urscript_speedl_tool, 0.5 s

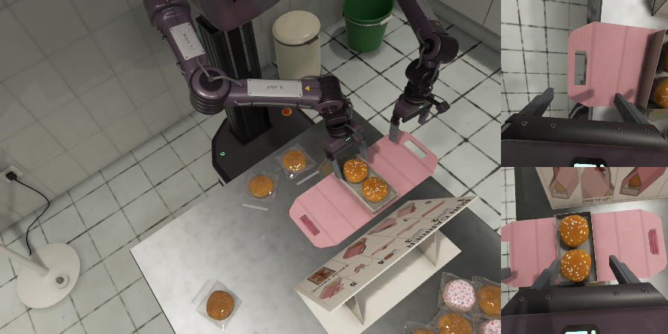R 130 1063 636, 23 91 -34, -83 0 -56, 88. L 316 1096 768, -5 99 -16, -84 -13 -53, 110. Base. Camera 1159, -13 84 52, 99 15 0

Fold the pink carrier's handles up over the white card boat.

speedl(in_tool([0.031, 0.208, 0.019, 0.03, -0.45, 0.01]), a=5) # right
rq_move(0) # right
speedl(in_tool([-0.015, 0.015, 0.085, -0.07, -0.17, -0.05]), a=5) # left
rq_move(0) # left
set_base([0.000, 0.000, 0.000])
